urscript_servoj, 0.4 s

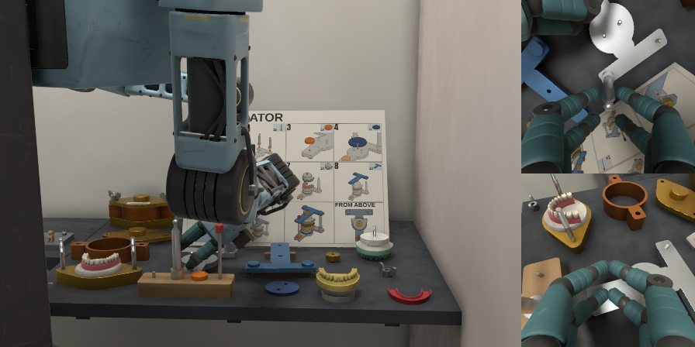R joints 1 -6 -26 82 44 -82 1, 312 95 40, -25 71 -66, 94 34 0, 0, tips 19 -5 131, 19 8 130, -19 7 129, -19 -7 129. L joints 57 31 -82 90 -119 81 147, 453 109 93, 0 0 -100, 5 100 0, 18, tips 19 17 131, 19 -17 131, -19 -17 131, -19 16 131. Torso joints 873. Base. Camera -428 -743 398, 73 65 -19, 66 -75 -1
servoj([0.0124, -0.1034, -0.4487, 1.4280, 0.7623, -1.4267, 0.0137]) # right
rq_move(255) # right
set_thumb([0.019, -0.005, 0.131]) # right
set_index([0.019, 0.008, 0.130]) # right
set_middle([-0.019, 0.007, 0.129]) # right
set_ring([-0.019, -0.007, 0.129]) # right
servoj([0.9867, 0.5380, -1.4318, 1.5709, -2.0725, 1.4093, 2.5608]) # left
rq_move(214) # left
set_thumb([0.019, 0.017, 0.131]) # left
set_index([0.019, -0.017, 0.131]) # left
set_middle([-0.019, -0.017, 0.131]) # left
set_ring([-0.019, 0.016, 0.131]) # left
set_torso([0.873])
set_base([0.000, 0.000, 0.0000])

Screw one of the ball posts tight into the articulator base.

servoj([0.0146, -0.1048, -0.4478, 1.4072, 0.7619, -1.4177, 0.0039]) # right
set_thumb([0.019, -0.004, 0.130]) # right
set_index([0.019, 0.004, 0.129]) # right
set_middle([-0.019, 0.005, 0.128]) # right
set_ring([-0.019, -0.005, 0.129]) # right
servoj([0.9510, 0.5501, -1.3827, 1.5764, -2.0941, 1.4300, 2.8736]) # left
set_base([0.000, 0.000, 0.0001])
